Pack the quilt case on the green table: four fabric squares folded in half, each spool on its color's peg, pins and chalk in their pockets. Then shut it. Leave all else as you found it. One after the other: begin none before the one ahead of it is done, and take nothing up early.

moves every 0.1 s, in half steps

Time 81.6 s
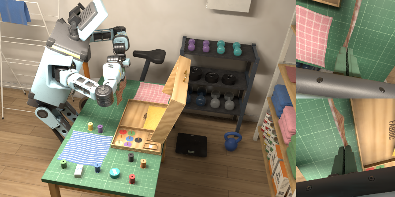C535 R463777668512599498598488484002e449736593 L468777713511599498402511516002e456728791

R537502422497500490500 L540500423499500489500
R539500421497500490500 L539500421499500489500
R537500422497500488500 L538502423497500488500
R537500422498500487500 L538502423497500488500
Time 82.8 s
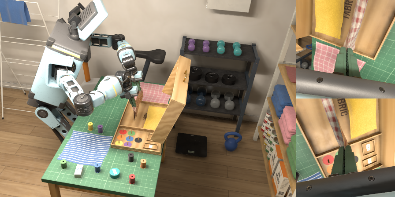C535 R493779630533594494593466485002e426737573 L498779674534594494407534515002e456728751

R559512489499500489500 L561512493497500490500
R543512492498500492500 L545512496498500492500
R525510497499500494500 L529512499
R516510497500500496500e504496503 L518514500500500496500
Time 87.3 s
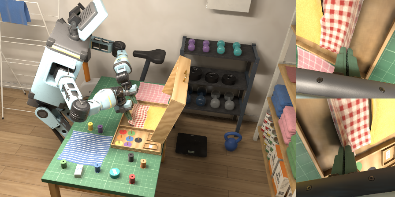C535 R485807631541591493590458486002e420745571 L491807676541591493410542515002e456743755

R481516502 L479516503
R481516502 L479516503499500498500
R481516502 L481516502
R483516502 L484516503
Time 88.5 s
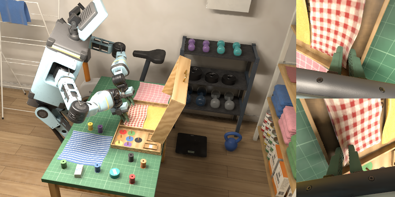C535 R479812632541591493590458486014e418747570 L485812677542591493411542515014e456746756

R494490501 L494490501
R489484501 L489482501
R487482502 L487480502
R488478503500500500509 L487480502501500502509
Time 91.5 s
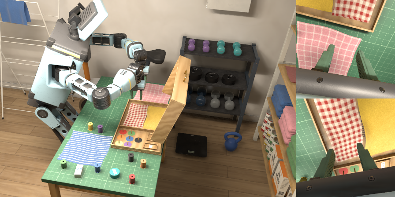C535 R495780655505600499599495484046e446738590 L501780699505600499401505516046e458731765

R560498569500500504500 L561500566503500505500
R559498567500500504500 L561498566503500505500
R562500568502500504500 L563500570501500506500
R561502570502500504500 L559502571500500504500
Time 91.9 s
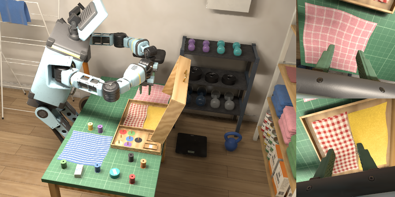C535 R507780668501600500599499484046e458737608 L513780712501600500401501516046e458730767

R545508574 L544508572501500502500
R527516578500500500500 L529514577
R520520582e519502575 L522518581500500500500
R518518582e516498579 L522520581
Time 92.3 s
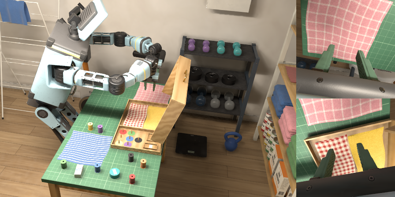C535 R515783687500600499599500484046e464738627 L522783731499600500401499516046e458731774

R520518582e513498581 L522520581
R519526575 L519524575501500502500
R511552550 L513552549
R506580522502500499500 L508580521
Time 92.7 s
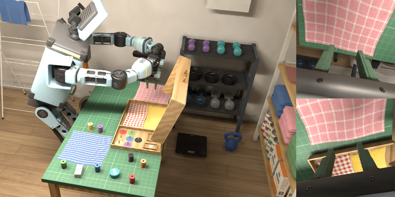C535 R518792701500600499599500484046e466739643 L525792745499600500401499516046e458735780

R504598507 L504596507
R504590507 L504588507
R501554506 L501556506
R501516502
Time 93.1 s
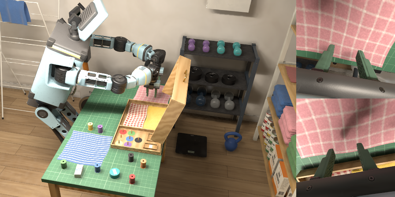C535 R519807702500600500599500484046e465749646 L526807746499600500401499516046e457744779

hold
hold
hold
hold
R498498501
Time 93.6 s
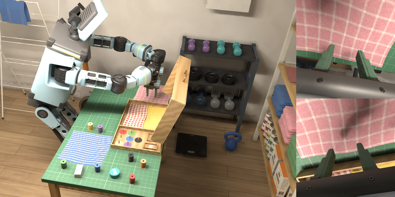C535 R519807702500600500599500484046e465749646 L526807746499600500401499516046e457744779

hold
hold
hold
R501514502 L504514503
R501528506 L505530506
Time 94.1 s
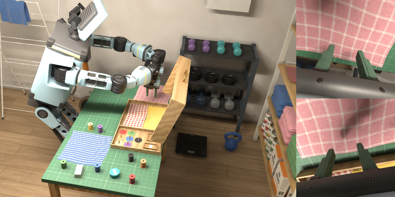C535 R519808702500600500599500484046e465749646 L526808746499600500401499516046e457744779

R501536506 L506538508
R503534505 L508532507
R499528503 L504526503
R500518500 L500520500
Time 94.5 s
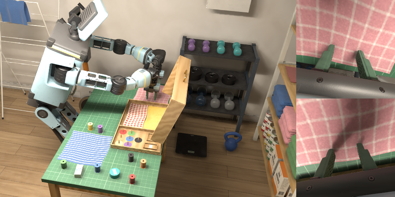C535 R519815703500600500599500484046e464753649 L527815747499600500401499516046e457748775

R500514500e500500504 L501518502
R500514500 L501518502
R500512500 L500512500
hold
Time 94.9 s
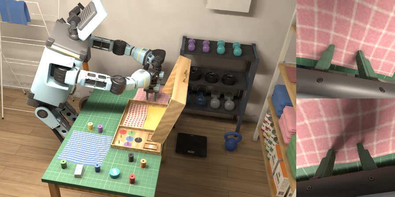C535 R519816703501600500599500484046e464752649 L527817747500600500401500516046e457749774

hold
R500512500500500500490 L500512500501500502490
R500512500501500502490 L500512500501500502490
R500512500501500502490 L498512501501500502490
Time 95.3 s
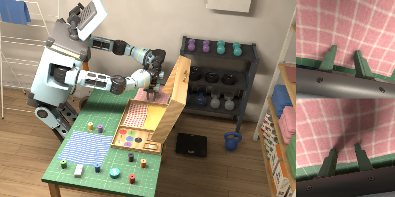C535 R519816703500600500599500484037e464753650 L528817747500600500401500516036e457749774

R500512500500500500490 L498512501501500502490
R498512501498500501490 L498512501501500502490
R500512500499500503490 L498512501501500502490
R502512499501500502490 L498512501499500503490
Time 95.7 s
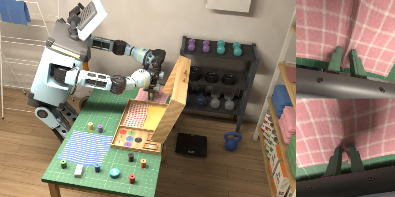C535 R519816703500600500599500484018e464752650 L528817747500600500401500516018e457749774

R502512499500502500491 L498512501499500503491
R500512500500502500493 L498512501501500502494
R499512498
R499512498501500502495
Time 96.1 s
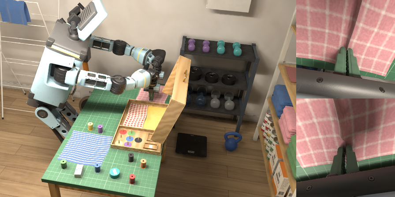C535 R519816703500600500599500484005e464753650 L528817747500600500401500516002e457749774

hold
hold
hold
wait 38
R501494497 L496492502
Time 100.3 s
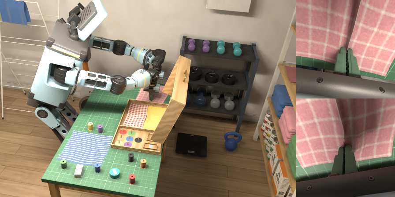C535 R518816704500600500599500484002e464753650 L527817747500600500401500517002e457749774

R501474497 L496472502
R502458499 L498454501
R499452498 L498450501
R498452496 L496450500
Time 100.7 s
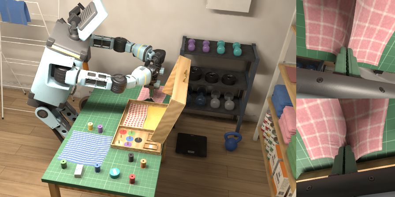C535 R519807703500600500599500484002e465749648 L527808747499600500401499517002e457745778

R499446498 L496446500
R497444499 L496444500
R496444497e505466493 L496444500
R498444496 L495444498
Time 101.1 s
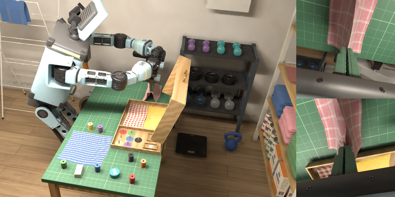C535 R518796703500600500599500484002e466743646 L526797747499600500401499516002e457738782

R498444496 L495444498
R496446497 L496444500
R497444499 L496444500
R499444498 L495444498
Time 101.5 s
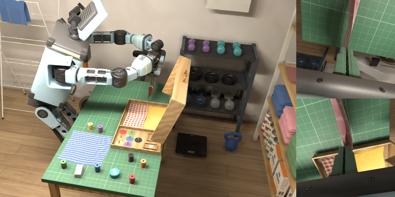C535 R518782703500600500599500483002e466737645 L525782747499600500401499516002e457732783

R496448493499500498500 L493448495501500497500
R491466467497500495500 L487466469499500494500
R481488438497500490500e495496418 L480488441497500490500
R478498424499500489500 L478498424498500487500
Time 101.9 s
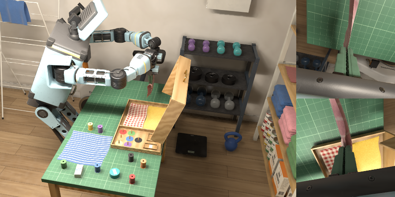C535 R516776696504600499599496484002e466734636 L522776740504600499401504517002e457729785

R478498424499500489500 L478498424498500487500
R477498426497500490500 L476498427499500489500
R477498426497500488500 L478498428499500489500
R483500419497500488500 L484500421498500487500
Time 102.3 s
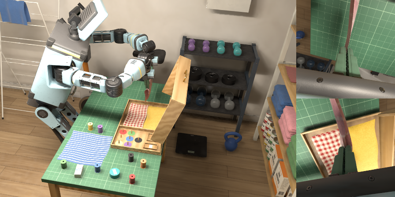C535 R510775677515599498598485484002e461735616 L517776721514599498402514516002e458728781

R490502411497500486500e464498417 L488502412497500486500
R491504409497500486500 L491504409497500486500
R491502409497500486500 L492504410497500486500
R491504409496500487500 L492504410497500484500
